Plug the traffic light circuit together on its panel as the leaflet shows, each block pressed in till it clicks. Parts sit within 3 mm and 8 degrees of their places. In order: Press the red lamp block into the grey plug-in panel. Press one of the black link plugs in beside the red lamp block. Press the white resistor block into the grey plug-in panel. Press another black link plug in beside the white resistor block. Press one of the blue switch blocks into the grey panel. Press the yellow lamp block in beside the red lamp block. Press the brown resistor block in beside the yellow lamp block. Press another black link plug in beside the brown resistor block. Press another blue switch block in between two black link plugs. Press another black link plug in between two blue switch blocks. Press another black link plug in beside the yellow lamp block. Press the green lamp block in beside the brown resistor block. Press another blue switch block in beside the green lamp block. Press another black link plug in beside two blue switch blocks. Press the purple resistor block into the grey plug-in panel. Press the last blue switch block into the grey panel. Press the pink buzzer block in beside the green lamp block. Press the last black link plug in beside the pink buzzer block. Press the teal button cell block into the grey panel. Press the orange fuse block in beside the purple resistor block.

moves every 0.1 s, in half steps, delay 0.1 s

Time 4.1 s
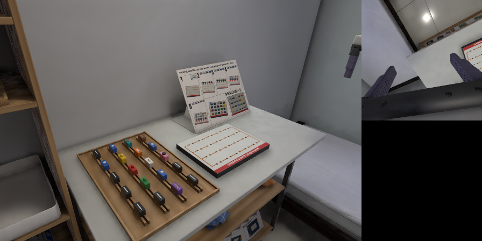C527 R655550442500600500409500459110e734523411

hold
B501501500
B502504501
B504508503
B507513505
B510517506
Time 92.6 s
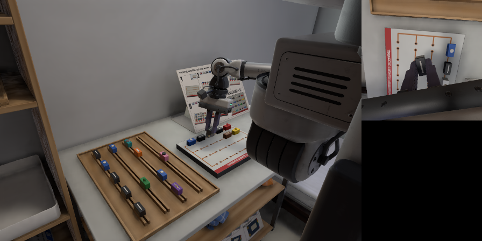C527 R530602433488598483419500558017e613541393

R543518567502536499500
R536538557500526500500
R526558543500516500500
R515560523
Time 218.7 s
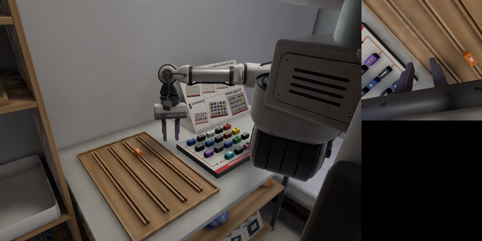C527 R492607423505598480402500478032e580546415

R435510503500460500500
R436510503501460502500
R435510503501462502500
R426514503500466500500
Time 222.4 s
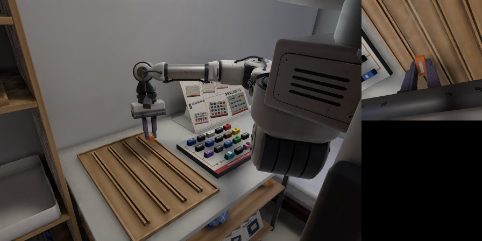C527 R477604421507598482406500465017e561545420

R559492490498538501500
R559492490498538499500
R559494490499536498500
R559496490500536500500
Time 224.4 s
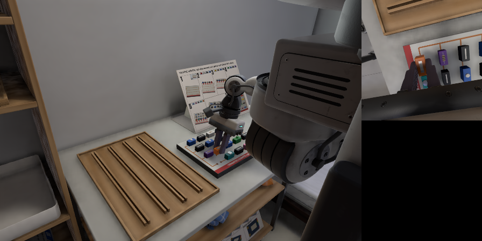C527 R536613412484598487437500578017e625545378

R502524499
R500510500500500500500
hold
hold
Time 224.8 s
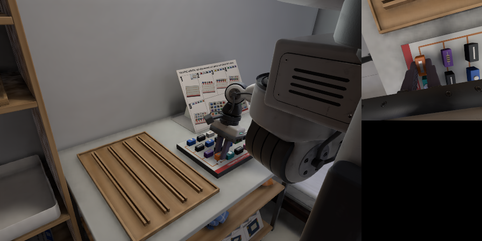C527 R537617412484598487438500578017e625548377

R500502500
R502506501
R502510501
R501512502
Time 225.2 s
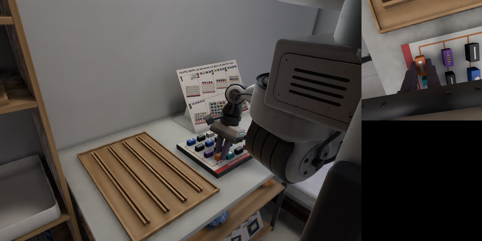C527 R537618412484598487437500578017e625548377

R500512500
R500512500e502514499
R500510500
R500512500
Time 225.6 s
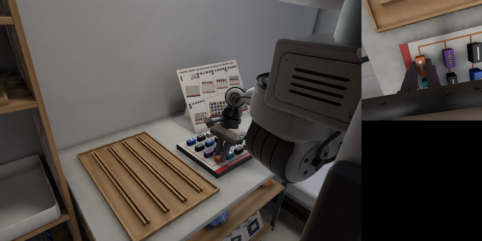C527 R537620412484598487437500578017e625550377

R500512500
R500512500
R500510500
R500508500
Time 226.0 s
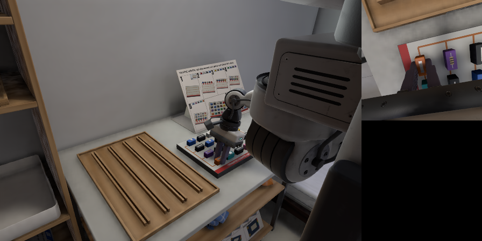C527 R537622412484598487437500578017e625551377

hold
hold
R500500500
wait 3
R500500500500500500515
hold
hold
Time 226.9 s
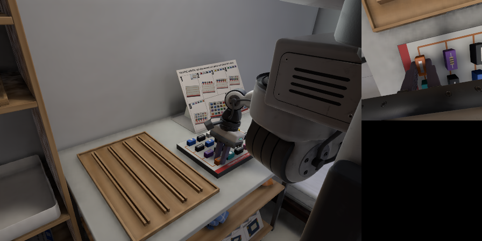C527 R537622412484598488437500578017e625551377

hold
hold
hold
R500496500
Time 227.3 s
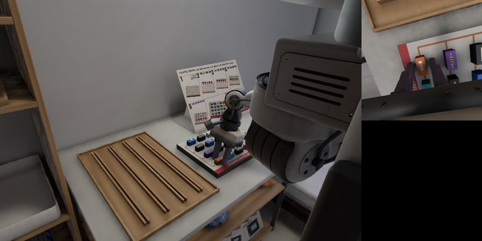C527 R537622412484598487437500578032e625551377

R500480500
R500458500500500500538
R500432500
R500412500
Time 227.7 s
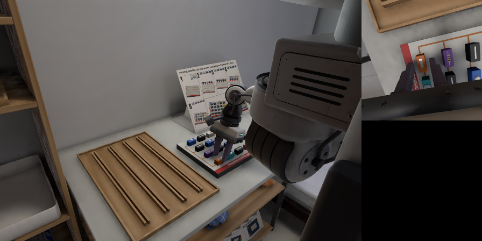C527 R537618412484598488437500578032e625549377

R501400502
R502398501
R502400499
R500408500
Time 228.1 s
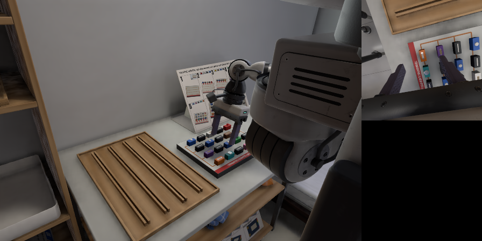C527 R537596412484598488437500578070e626539375

R498428501
R501452502
R501476502
R500492500
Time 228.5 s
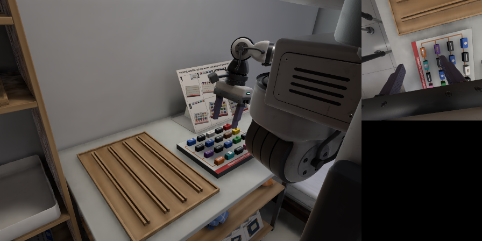C527 R537583412484598488437500578070e625532374

hold
hold
hold
hold
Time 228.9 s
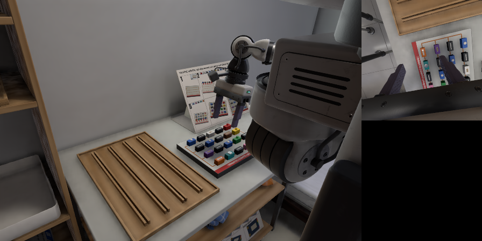C527 R537582412484598487437500578070e625532374

hold
hold
hold
hold
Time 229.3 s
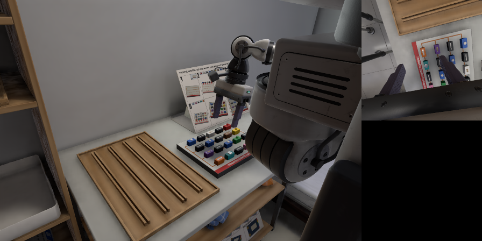C527 R537582412484598487437500578070e625532374

done
